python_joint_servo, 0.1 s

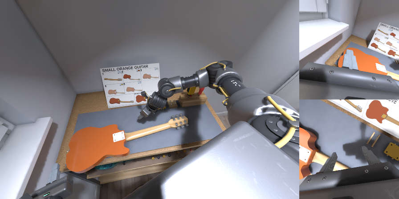R joints 69 45 -98 108 -45 -34 -66, 529 -226 104, 41 21 -89, 42 -91 -2, 78. L joints -32 3 -13 142 14 -33 -10, 393 226 221, 97 -3 -26, -3 -100 0, 0. Torso joints 854. Base. Camera 118 -38 748, 58 -32 -75, -49 -87 0
right.servo_j([1.203, 0.782, -1.712, 1.888, -0.787, -0.592, -1.157])
right.gripper.move(0.078)
left.servo_j([-0.562, 0.050, -0.227, 2.473, 0.247, -0.581, -0.166])
left.gripper.move(0.000)
torso.move(0.854)
base.move(0.000, 0.000, 0.000)

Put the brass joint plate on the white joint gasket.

right.servo_j([1.204, 0.842, -1.682, 1.849, -0.864, -0.633, -0.933])
